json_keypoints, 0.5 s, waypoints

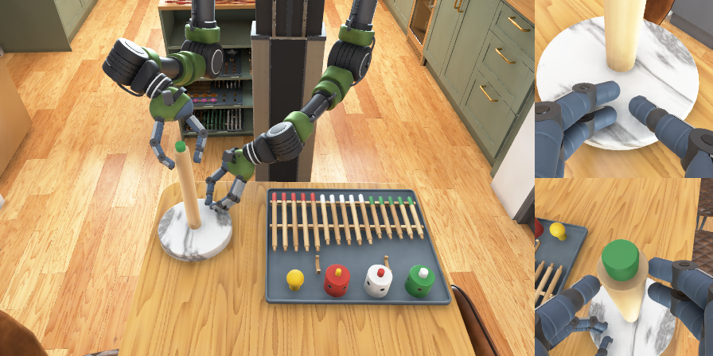R 588 -229 1189, 70 26 -66, 35 -94 1, 38, tips 0 -28 146, 12 27 146, -12 27 147. L 538 -187 1000, 63 -54 -56, -66 -75 -1, 8, tips 0 13 145, 12 -12 147, -12 -13 146. Base. Camera 1237 -34 1762, -72 -2 -69, -3 100 0
{"right": {"points": [503.8, -259.2, 1268.8, 578.1, -201.3, 1189.0, 598.3, -255.9, 1189.4], "thumb": [0.0, -28.4, 145.8], "index": [11.5, 26.8, 146.5], "middle": [-11.5, 27.0, 146.7]}, "left": {"points": [462.4, -122.4, 1067.2, 528.6, -197.9, 1000.1, 547.0, -176.9, 1000.4], "thumb": [0.0, 12.8, 145.2], "index": [11.5, -11.8, 146.8], "middle": [-11.5, -12.6, 146.4]}, "base": [0.0, 0.0, 0.000]}

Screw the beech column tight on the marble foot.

{"right": {"points": [510.0, -270.2, 1269.1, 576.5, -204.1, 1188.8, 602.8, -256.1, 1188.9], "thumb": [0.0, -28.4, 146.0], "index": [11.5, 26.0, 146.4], "middle": [-11.5, 26.1, 146.7]}, "left": {"points": [463.6, -120.8, 1053.7, 525.0, -199.6, 984.5, 549.7, -171.4, 984.5], "thumb": [0.0, 13.6, 145.9], "index": [11.5, -12.4, 147.1], "middle": [-11.5, -30.3, 152.8]}}
